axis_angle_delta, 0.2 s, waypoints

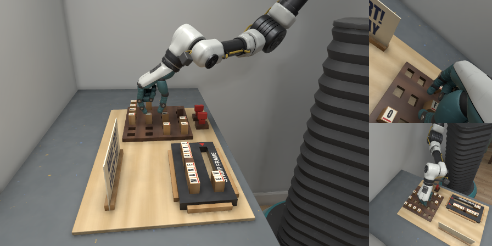R 475 -513 81, 0 0 -100, 71 -70 0, 16, tips 15 25 124, 15 69 126, 6 43 74, -9 41 66, -21 39 59. Base. Camera 968 -14 387, -71 -54 -45, -62 79 3

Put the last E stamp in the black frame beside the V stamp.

position: -1.8 -5.0 0.0; rotation: -0.76 -0.34 -0.56 0.1; gripper: 1.6; thumb: 0.0 0.0 0.0; index: 0.0 -0.1 0.0; middle: 0.0 0.0 0.0; ring: 0.0 0.0 0.0; little: 0.0 0.0 0.0
base: 0.0 0.0 0.0
